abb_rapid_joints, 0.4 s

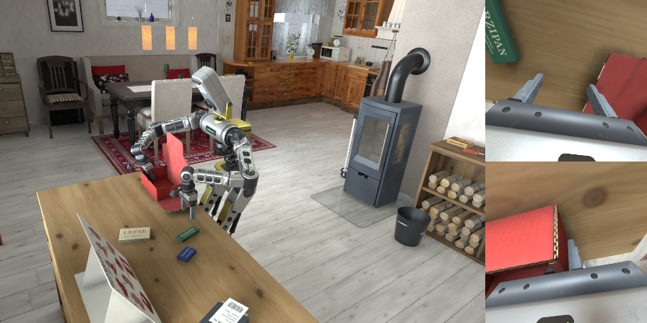R joints 73 26 -82 79 -87 101 55, 424 -116 852, -38 -1 -92, 0 -100 1, 9. L joints 52 64 -55 104 -105 95 35, 416 337 865, -1 1 -100, 0 -100 -1, 85. Torso joints 386. Base. Camera 1054 1672 1795, -53 -75 -40, -83 55 6
T_ROB_R: MoveAbsJ [73.3,25.7,-82.3,79.4,-86.9,101.3,54.6], vmax, fine, tool0;
T_ROB_R: g_MoveTo 9.1;
T_ROB_L: MoveAbsJ [51.8,64.1,-54.7,104.4,-105.5,94.6,35.0], vmax, fine, tool0;
T_ROB_L: g_MoveTo 84.7;
Set_torso [386.0];
Set_base [0.0,0.0,0.0];

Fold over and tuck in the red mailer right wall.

T_ROB_R: MoveAbsJ [72.8,25.1,-82.4,78.1,-86.2,101.5,53.9], vmax, fine, tool0;
T_ROB_R: g_MoveTo 0.0;
T_ROB_L: MoveAbsJ [54.8,64.6,-49.4,105.0,-94.6,96.6,35.3], vmax, fine, tool0;
T_ROB_L: g_MoveTo 85.9;
